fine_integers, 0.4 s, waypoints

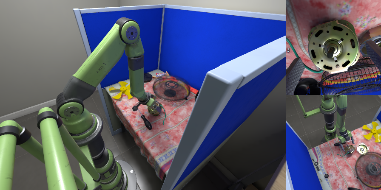R 405 12 81, 54 11 -83, -20 98 0, 104. Camera 47 -410 646, 42 63 -65, 83 -56 0
40537,1177,8076,-2627,25454,779,10400

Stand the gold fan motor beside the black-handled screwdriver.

42747,1687,4550,-2744,25453,800,10400
